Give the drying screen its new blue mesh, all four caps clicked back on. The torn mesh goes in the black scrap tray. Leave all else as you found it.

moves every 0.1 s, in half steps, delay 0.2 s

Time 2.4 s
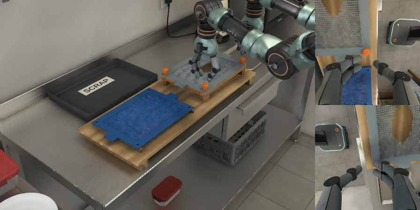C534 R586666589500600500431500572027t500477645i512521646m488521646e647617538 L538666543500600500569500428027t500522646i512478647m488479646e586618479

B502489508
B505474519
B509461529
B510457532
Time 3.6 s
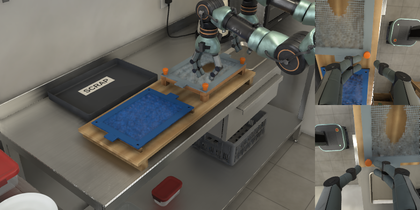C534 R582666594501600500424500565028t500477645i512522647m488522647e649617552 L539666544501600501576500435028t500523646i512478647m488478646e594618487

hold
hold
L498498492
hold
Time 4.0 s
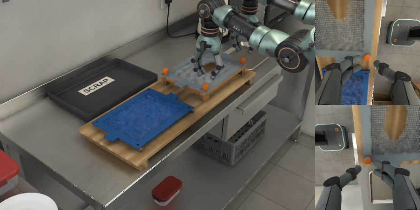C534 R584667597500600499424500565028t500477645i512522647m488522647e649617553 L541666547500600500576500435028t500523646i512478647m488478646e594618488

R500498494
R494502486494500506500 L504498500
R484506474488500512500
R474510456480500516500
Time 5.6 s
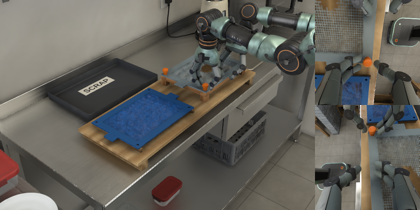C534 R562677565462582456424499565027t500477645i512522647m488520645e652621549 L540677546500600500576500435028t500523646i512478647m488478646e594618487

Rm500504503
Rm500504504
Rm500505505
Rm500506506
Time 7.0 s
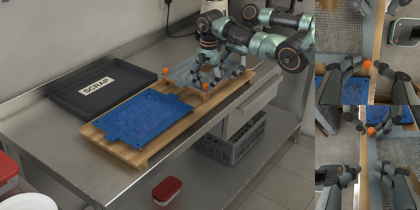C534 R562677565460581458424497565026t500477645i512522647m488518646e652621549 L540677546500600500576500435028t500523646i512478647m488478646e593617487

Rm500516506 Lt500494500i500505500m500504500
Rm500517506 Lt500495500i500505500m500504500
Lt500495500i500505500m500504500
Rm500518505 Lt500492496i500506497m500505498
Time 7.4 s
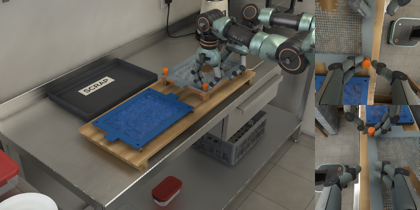C534 R562677565460581458424497565027t500477645i512522647m488519646e652621549 L541677546500600500576500435015t500516646i512484647m488483646e593618487

Rm500519505 Lt500475486i500519491m500518492
Lt500463474i500530483m500530484
Rm500519505 Lt500460470i500533481m500533482
Rm500520506 L496498502
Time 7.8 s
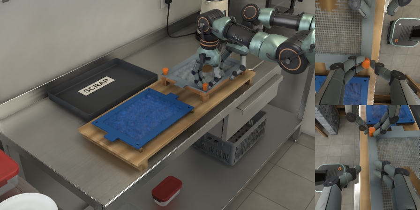C534 R562677565460581457424497565027t500477645i512522647m488520646e652621549 L541677546500600500576500435009t500512644i512486646m488485646e593618487

L496494502t500462472m500532482
Rm500520506 L496490502
Rm500521506 L496488502
Rm500522506 L496486502
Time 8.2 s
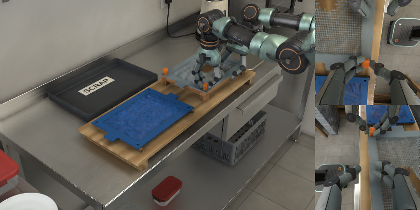C534 R562677565460581457424497565027t500477645i512522647m488520646e652621549 L541677546500600500576500435008t500512644i512487646m488486646e594618487

Rm500523506 L498490500
L496496500
L496498500
Rm500523505 L496498500
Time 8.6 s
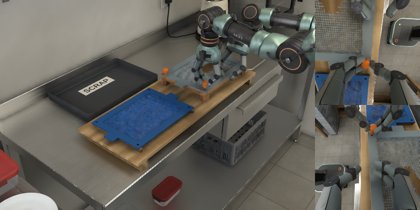C534 R562677565460581457424497565028t500477645i512522647m488521646e652621549 L541674546500600500576500435008t500511644i512487646m488485646e593617487

L498496500
L498496500t500465474m500533481
L498496500
Rm500524505 L496494502
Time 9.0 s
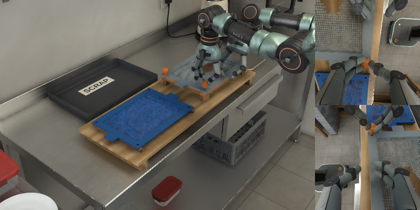C534 R562677565460581457424497565028t500477645i512522647m488521646e652621549 L541673546500600500576500435006t500510643i512488645m488485646e593617487

L496490502
L496490502
hold
hold
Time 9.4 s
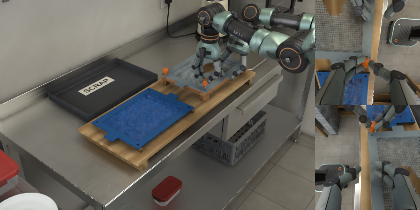C534 R562677565460581457424497565028t500477645i512522647m488521646e652621549 L541671546500600500576500435006t500510643i512488645m488485646e594617487

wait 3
Rm500524505 L492504502
L492506502
hold
hold
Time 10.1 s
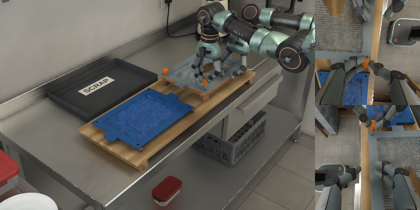C534 R562677565460581457424497565028t500477645i512522647m488521646e652621549 L540671546500600500576500435006t500510643i512488645m488485646e593617488

L498510500
L498518502t500469480i500527485m500529484
Rm500525505 L498524502t500474484i500523488m500525487
L496522502t500479489i500519491m500521490
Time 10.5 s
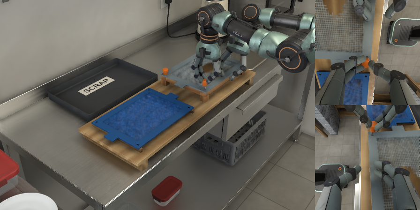C534 R562677565460581457424497565028t500477645i512522647m488521646e652621549 L541673546500600500576500435006t500510643i512488645m488485646e593617487

L496514500t500484493i500514494m500517493
Lt500487495i500512495m500515494
Lt500488495i500510496m500513495
L496502502t500488495i500509496m500512495
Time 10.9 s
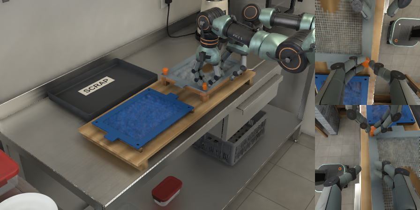C534 R562677565460581457424497565028t500477645i512522647m488522646e652621549 L541675546500600500576500435008t500512644i512488645m488485646e593617487

Lt500491497i500506498m500509497
Lt500497499i500502499m500503499
L496500502t500501500i500499500m500499500
Lt500502500i500498500m500498500
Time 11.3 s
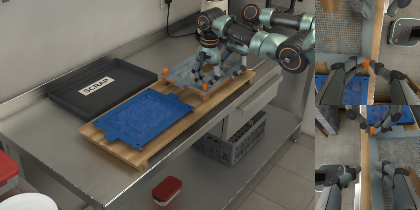C534 R562677565460581457424497565028t500477645i512522647m488522646e652621549 L541675546500600500576500435009t500513645i512488646m488485646e593617487

Lt500503500i500497500m500497500
Lt500503500i500496500m500496500
Lt500507500i500492500m500493500
Lm500495500
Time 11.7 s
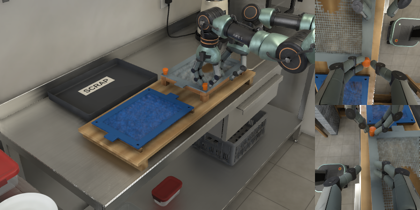C534 R562677565460581457424497565028t500477645i512522647m488522646e652621549 L541675546500600500576500435016t500516645i512485646m488482646e593617487

Lt500505500i500495501m500498501
hold
hold
L494508502t500501500
L492512500
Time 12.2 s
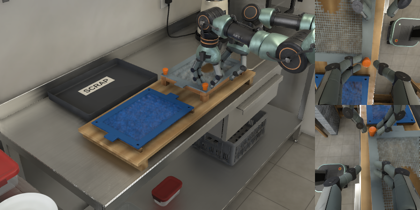C534 R562677565460581457424497565028t500477645i512522647m488522646e652621549 L541675546500600500576500435028t500522645i512478647m488478647e593617487

L494510500
hold
hold
hold
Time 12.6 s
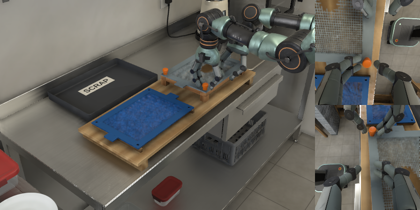C534 R562677565460581457424497565028t500477645i512522647m488522646e652621549 L540676546500600500576500435028t500523645i512478647m488478647e593617487

Lt500495500i500505500m500506500
hold
L498502500t500495500i500505500m500506500
Lt500495500i500505500m500506500
Lt500495500i500505500m500506500
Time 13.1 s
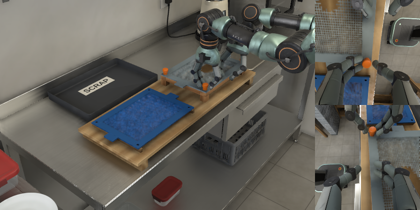C534 R562677565460581457424497565028t500477645i512522647m488522646e652621549 L541676546500600500576500435019t500519645i512482647m488483647e593617487

L496502502t500495500i500505500m500501499
Lt500498499i500502499m500504498
Lt500494497i500505498m500507497
Lt500491496i500507497m500510497
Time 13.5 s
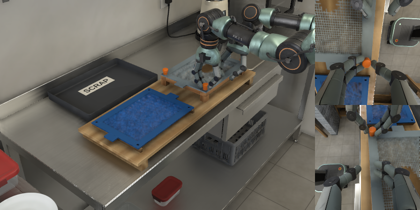C534 R562677565460581457424497565028t500477645i512522647m488522646e652621549 L541676546500600500576500435014t500516646i512485647m488485647e593617487

L496502502m500509497
L496494502i500507497
L496486502
L496476502
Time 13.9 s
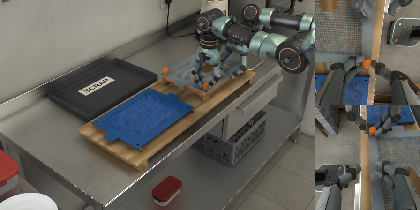C534 R562677565460581457424497565028t500477645i512522647m488522646e652621549 L541676546500600500576500435012t500515645i512486647m488486647e593617487

Rm500525505 L496474500
L496482500
hold
L496502502
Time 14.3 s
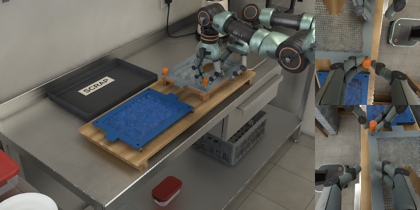C534 R562677565460581457424497565028t500477645i512522647m488522646e652621549 L541671546500600500576500435012t500515645i512486646m488487647e593617487

hold
R506532496 L492502500
R504512498 L474502486
R504494504500500490500 L456506474
R514482526508500486500 L448526467
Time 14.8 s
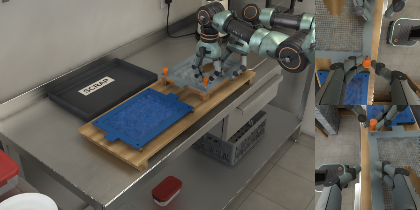C534 R563677565461581457424498565029t500477645i512522647m488523647e652621549 L539671545500600500576500435012t500515645i512486646m488487647e592617487

R530478546518500480500m500514501 L458548470
R543474560526500476500m500486497 L478562478
R551478560528500476500m500479496 L500564490
R551482562528500476500m500480496 L508552496
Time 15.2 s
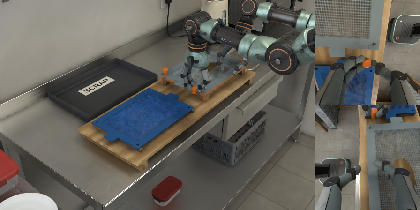C534 R567674573472590467424500565038t500477645i512522647m488542651e652621549 L530680540501600500576499435012t500515645i512486646m488487647e587616483

R547486562528500474500 L506536498t500490496i500508498m500509497
R543486564530500474500 L500520498t500491497i500506498m500507498
R543486562528498474500
R537488552524498478500 Lt500491496m500508497
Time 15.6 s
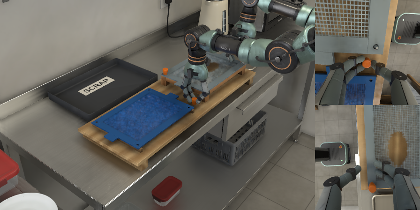C534 R577671587488598486424500565029t500477645i512522647m488523647e651619551 L530688540500600500576500435012t500515645i512486646m488487647e586615484

R528492538518500484500 Lt500490496i500508497m500509497
R516496520512500492500 L504502498t500488495i500509497m500510496
hold
R502498498
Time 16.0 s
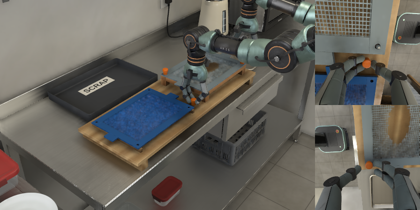C534 R583669596500600499424500565028t500477645i512522647m488523647e650618552 L530688540500600500576500435011t500515645i512486646m488487647e585615484

hold
Lt500491497i500507498m500508498
Lt500497499i500502499m500503499
L504500498t500501500i500499500m500499500
Lt500502500i500498500m500498500
Lt500503500i500497500m500497500
Lt500504500i500496500m500496500
